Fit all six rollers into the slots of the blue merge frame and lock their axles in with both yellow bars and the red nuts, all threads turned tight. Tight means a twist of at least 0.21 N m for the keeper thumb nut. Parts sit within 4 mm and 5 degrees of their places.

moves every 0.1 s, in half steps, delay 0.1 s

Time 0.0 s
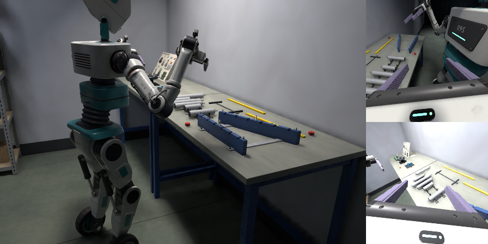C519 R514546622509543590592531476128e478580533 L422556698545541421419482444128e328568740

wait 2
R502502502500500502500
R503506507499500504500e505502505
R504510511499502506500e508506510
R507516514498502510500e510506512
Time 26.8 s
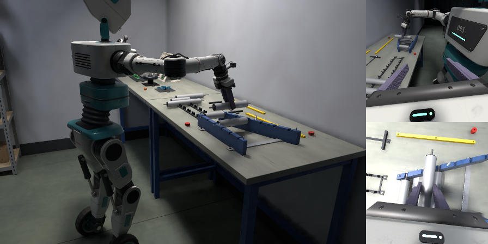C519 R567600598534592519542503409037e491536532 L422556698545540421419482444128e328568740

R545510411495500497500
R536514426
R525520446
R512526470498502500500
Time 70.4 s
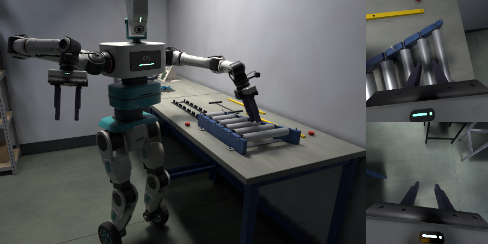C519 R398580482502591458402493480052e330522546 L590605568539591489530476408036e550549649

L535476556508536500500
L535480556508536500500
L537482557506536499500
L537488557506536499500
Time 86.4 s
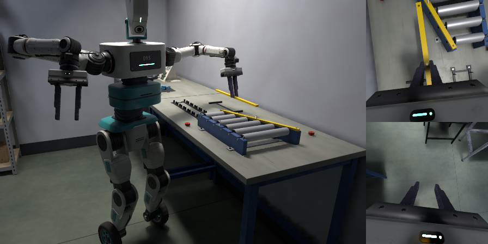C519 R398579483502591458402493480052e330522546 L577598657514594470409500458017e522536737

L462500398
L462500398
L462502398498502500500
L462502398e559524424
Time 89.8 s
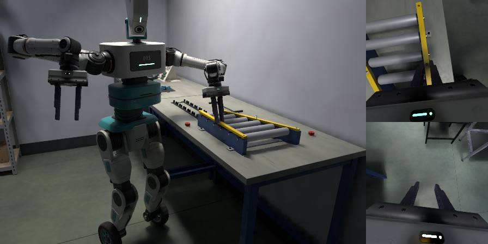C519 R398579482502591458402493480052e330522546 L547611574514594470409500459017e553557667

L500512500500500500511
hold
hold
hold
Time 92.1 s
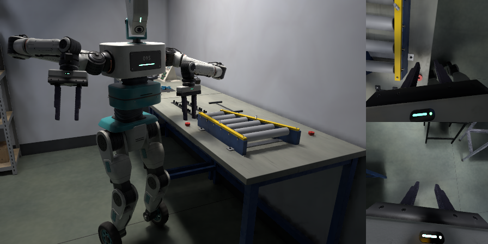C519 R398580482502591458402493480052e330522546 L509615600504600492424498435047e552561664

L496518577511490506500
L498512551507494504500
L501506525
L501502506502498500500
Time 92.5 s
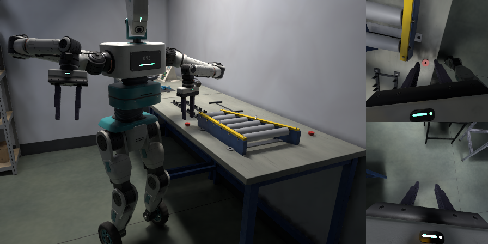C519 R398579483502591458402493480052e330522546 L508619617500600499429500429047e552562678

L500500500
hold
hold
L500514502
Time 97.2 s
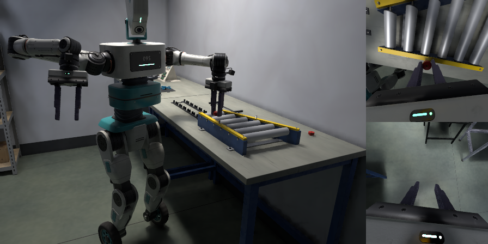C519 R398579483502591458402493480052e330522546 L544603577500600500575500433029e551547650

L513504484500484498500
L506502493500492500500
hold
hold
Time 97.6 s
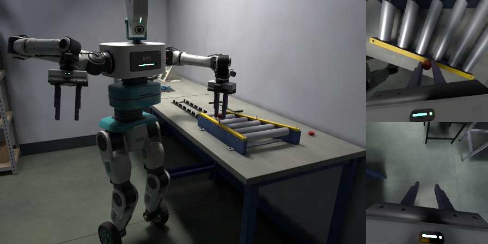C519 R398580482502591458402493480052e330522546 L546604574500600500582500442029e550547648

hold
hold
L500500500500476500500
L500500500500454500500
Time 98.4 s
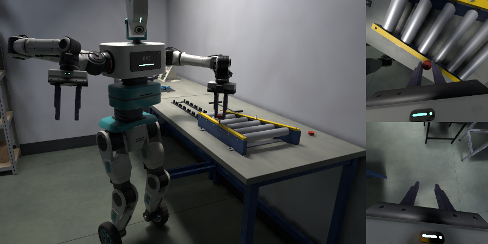C519 R398579482502591458402493480052e330522546 L546605574500600500592500462029e550548648

L500516500
L500516500
L500514500
L500512500
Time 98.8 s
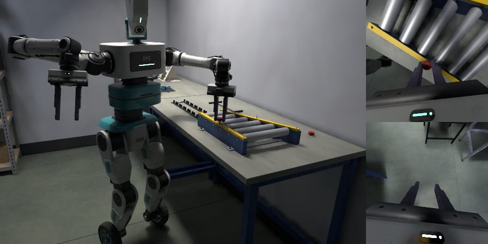C519 R398579482502591458402493480052e330522546 L546609574500600500592500461029e550550649

hold
hold
hold
L500502500500546500500
L500502500500592500500
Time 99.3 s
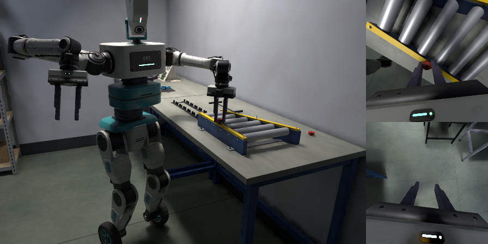C519 R398579483502591458402493480052e330522546 L546610574500600500590500457029e550550649

L500502500500606498500
L500502500500608498500
L500502500500608500500
L500502500500608500500
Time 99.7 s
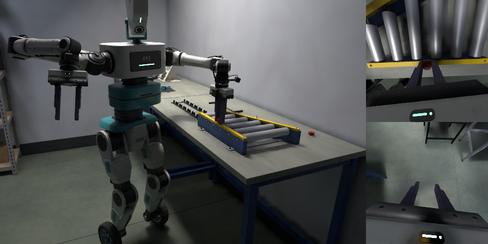C519 R398579483502591458402493480052e330522546 L546610574500600500541500409029e550549649

L500502500500608500500
L500502500500610500500
L500502500500610500500
L500502498500608500500
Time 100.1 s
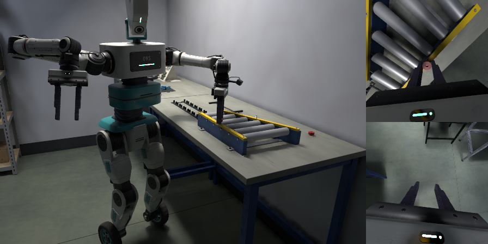C519 R398579483502591458402493480052e330522546 L546610574500600500461500408029e550548649

L500502498500608500500
L500502498500608500500
L500502500500608500500
L500502500500610500500
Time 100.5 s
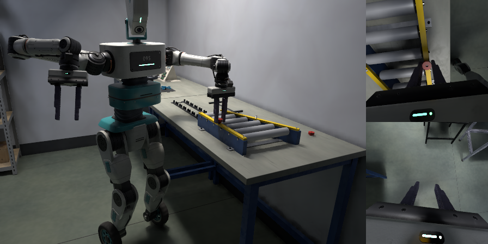C519 R398579483502591458402493480052e330522546 L546610574500600500403500475029e550548649

L500502498500610500500
L500502498500608500500
L500502498500608500500
L500502500500608500500
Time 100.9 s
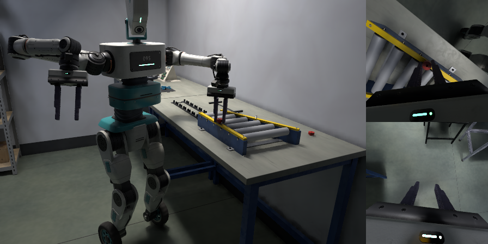C519 R398579483502591458402493480052e330522546 L546610574500600500411500546029e550547649

L500502500500608500500
L500502500500610500500
L500502498500610500500
L500502498500608500500
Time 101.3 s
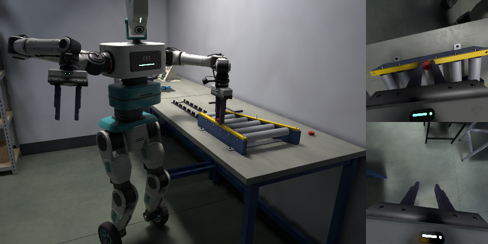C519 R398579483502591458402493480052e330522546 L546610574500600500484500599029e550546649

L500502500500608500500
L500502500500608500500
L500502500500608500500
L500502500500610500500
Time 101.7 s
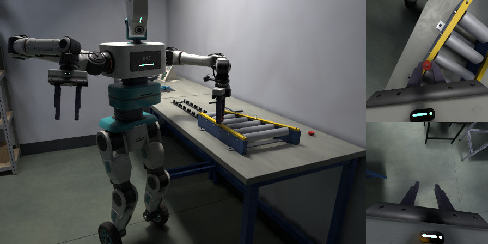C519 R398579483502591458402493480052e330522546 L546610574500600500561500579029e550546649

L500502500500610500500e500492500
L500502500500602500500
L500502500500562500500
L500502500500522500500
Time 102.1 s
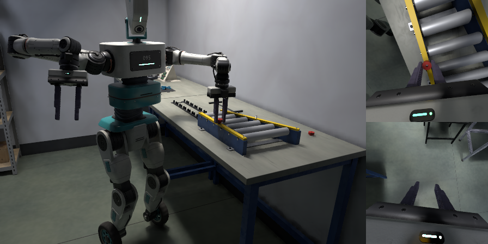C519 R398579483502591458402493480052e330522546 L546610574500600500598500521029e550545649

hold
hold
L500502500500498500511
hold
hold
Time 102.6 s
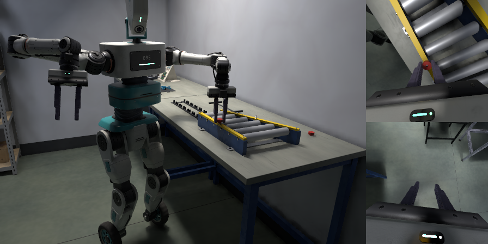C519 R398579483502591458402493480052e330522546 L546610574500600500599500511029e550545649

hold
L500500500500492500500
L500498500500454500500
L500498500500412500500
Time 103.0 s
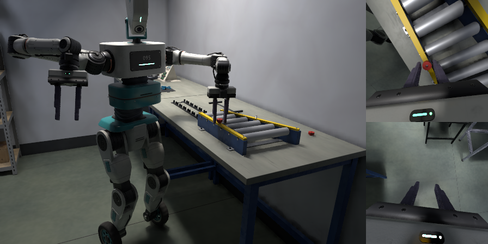C519 R398579482502591458402493480052e330522546 L546610574500600500598500518040e550545649

L500500500500394500500
L500500500500392500500
L500500498500390500500
L500500498500390500500
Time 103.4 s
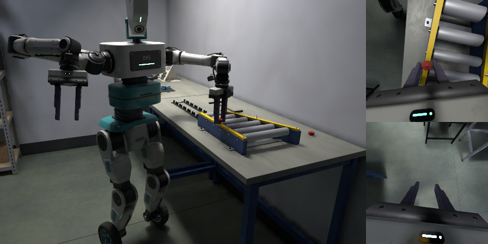C519 R398579482502591458402493480052e330522546 L546610574500600500564500576040e550545649

L500500500500390500500
L500500500500390500500
L500500500500390500500
L500500500500390500500
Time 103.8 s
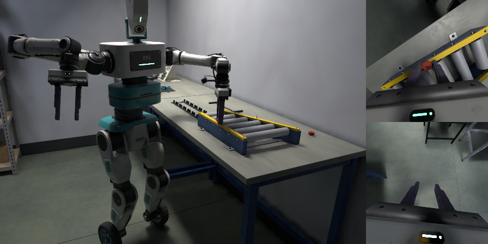C519 R398579482502591458402493480052e330522546 L546610574500600500486500599040e550546649

L500500500500392500500
L500500500500392500500
L500500500500390500500e501496504
L500500500500390500500
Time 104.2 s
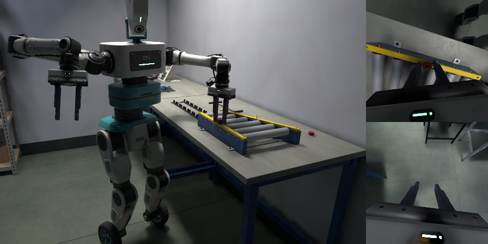C519 R398579483502591458402493480052e330522546 L546610574500600500412500548040e550547649

L500500502500390500500
L500500500500390500500
L500500500500390500500
L500500500500392500500
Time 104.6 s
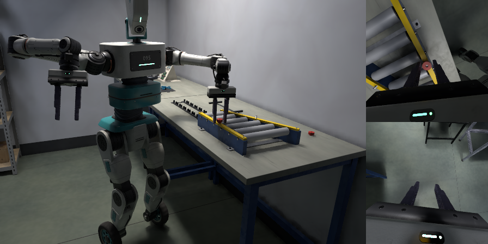C519 R398579482502591458402493480052e330522546 L546610574500600500403500477040e550547649

L500500500500392500500
L500500500500390500500
L500500500500390500500
L500500500500390498500
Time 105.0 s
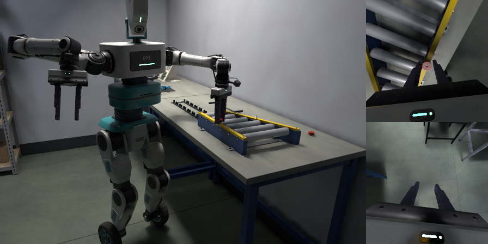C519 R398579482502591458402493480052e330522546 L546610574500600500451500413040e550548649

L500500500500390498500
L500500500500392500500
L500502500500392502500
L500502500500390500500
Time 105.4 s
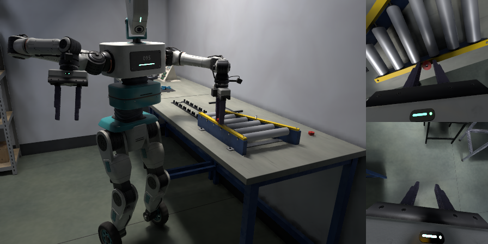C519 R398579482502591458402493480052e330522546 L546610574500600500541500409040e550550649

L500500500500390500500
L500498500500398500500
L500500500500436500500
L500500500
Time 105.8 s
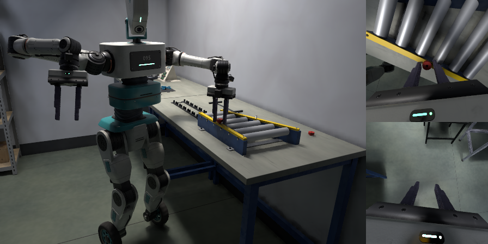C519 R398579482502591458402493480052e330522546 L546610574500600500591500457040e550551649

hold
L500500500500500500478
hold
hold
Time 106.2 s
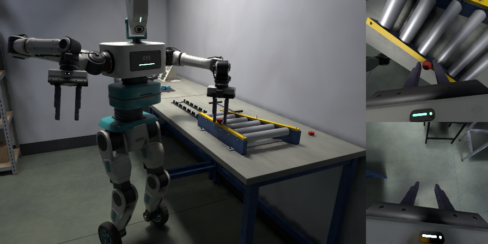C519 R398579482502591458402493480052e330522546 L546610574501600500594499467040e550551649

hold
hold
hold
L500500500500508500500
L500500500500546500500
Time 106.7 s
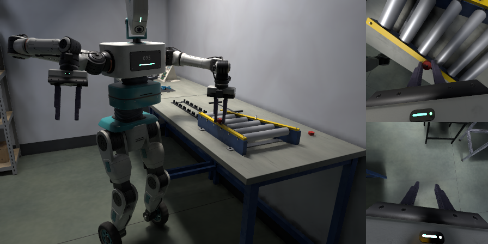C519 R398579483502591458402493480052e330522546 L546610574500600500594499466028e550551649

L500500500500588500500
L500500500500606500500
L500500500500608500500
L500500500502610500500
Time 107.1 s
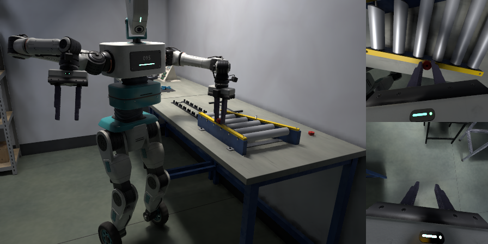C519 R398579483502591458402493480052e330522546 L546610574500600500563500422028e550550649

L500500500500610500500
L500500500500610500500
L502500500500610500500
L500500498500610500500
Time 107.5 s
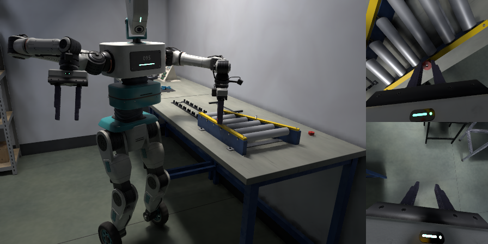C519 R398579482502591458402493480052e330522546 L546610574500600500485500401028e550549649

L500500498500610498500
L500500498500610500500
L500500498500610500500
L500500498500610500500
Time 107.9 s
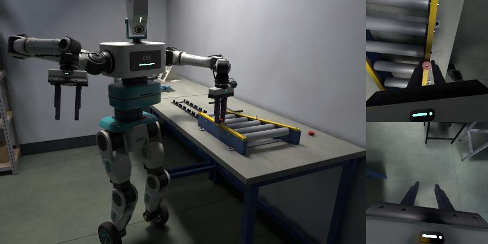C519 R398579483502591458402493480052e330522546 L546610574500600500411500454028e550548649

L500500498500610500500
L500500498498610500500
L500500498498610500500
L500500498500610500500
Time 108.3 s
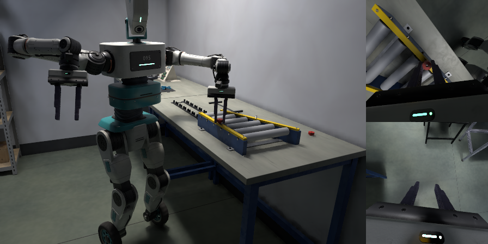C519 R398579483502591458402493480052e330522546 L546610574500600500406500535028e550547649

L500500498500610500500
L500500498500610500500
L500500498500610500500
L500500498500610500500
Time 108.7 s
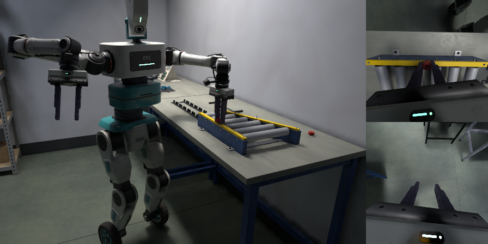C519 R398579483502591458402493480052e330522546 L546610574500600500462500593028e550546649

L500500500500610500500
L500500500500610500500
L500500500500608500500
L500500500500608500500
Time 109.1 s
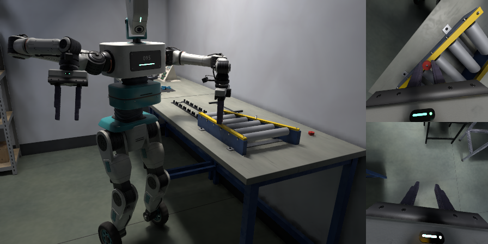C519 R398579482502591458402493480052e330522546 L546610574500600500534500594028e550546649

L500500500500610500500
L500500500500610500500
L500500500500602500500
L500500500500564500500
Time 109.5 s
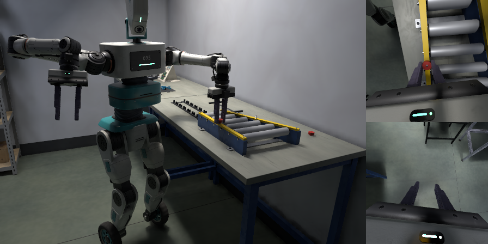C519 R398579482502591458402493480052e330522546 L546610574500600500595500530028e550546649

hold
L500500500500504500500
hold
hold
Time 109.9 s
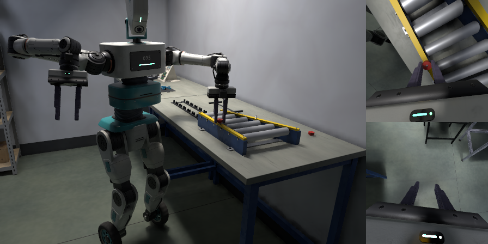C519 R398579482502591458402493480052e330522546 L546610574500600500599500511028e550545649

L500500500500500500512
hold
hold
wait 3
L500500500500492500500
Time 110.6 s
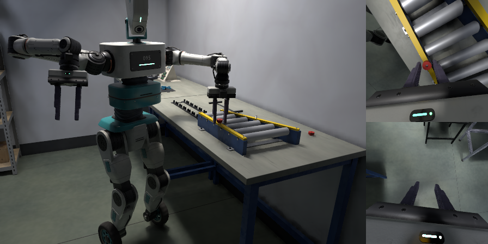C519 R398579482502591458402493480052e330522546 L546610574500600500599500511040e550545649

L500500500500454500500
L500500500500412500500
L500500500500394500500e500498500
L500500500500392500500
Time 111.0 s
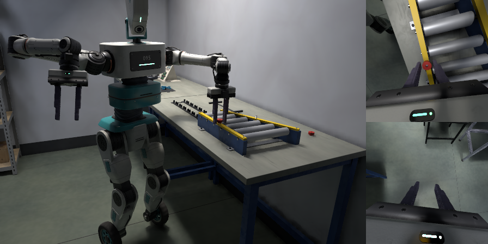C519 R398579482502591458402493480052e330522546 L546610574500600500585500553040e550546649

L500500500500390500500
L500502500500390500500
L500500500500390500500
L500500500500390500500
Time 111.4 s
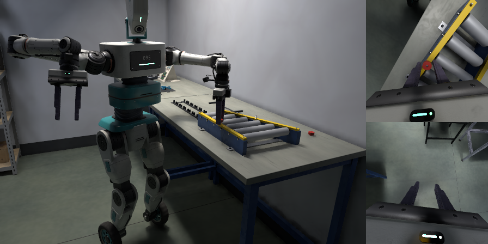C519 R398580483502591458402493480052e330522546 L546610574500600500518500598040e550546649

L500500500500390500500
L500500500500392500500
L500500500498392500500
L500500500498390500500e502498502
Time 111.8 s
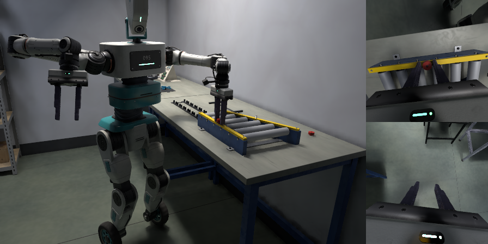C519 R398579482502591458402493480052e330522546 L546610574500600500440500580040e550547649

L500500500500390500500
L500500500500390500500
L500500500500390500500
L500500502500390500500
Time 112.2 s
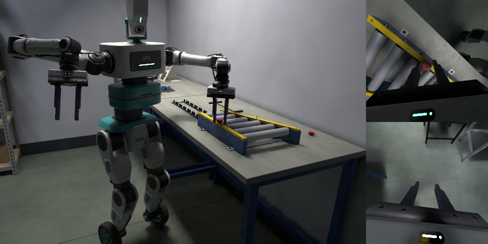C519 R398579482502591458402493480052e330522546 L546610574500600500400500509040e550547649

L500500500500390500500
L500500500498392500500
L500500500498392500500
L500500500500390500500
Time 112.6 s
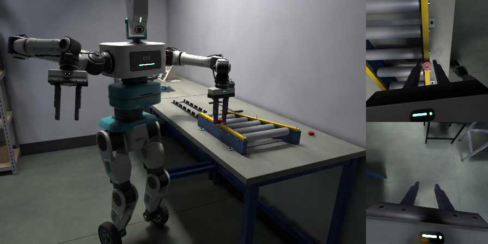C519 R398579482502591458402493480052e330522546 L546610574500600500420500440040e550548649

L500500500500390500500
L500500498500390500500
L500500500500390500500
L500500500500392500500
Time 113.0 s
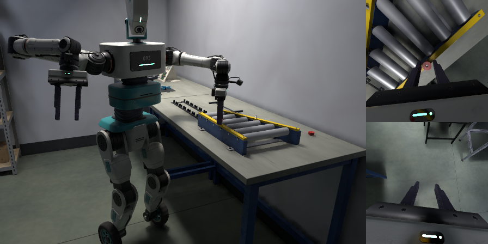C519 R398579482502591458402493480052e330522546 L546610574500600500490500400040e550549649

L500500500500392500500
L500500500500390500500
L500500500500390500500e500498500
L500500500500398500500
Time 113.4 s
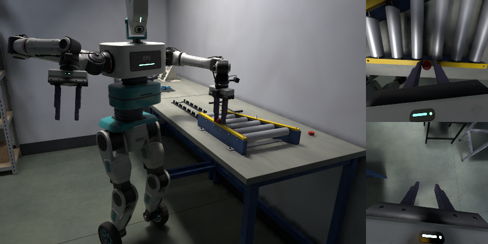C519 R398579482502591458402493480052e330522546 L546610574500600500567500426040e550550649

L500500500500436500500
hold
hold
L500500500500500500478
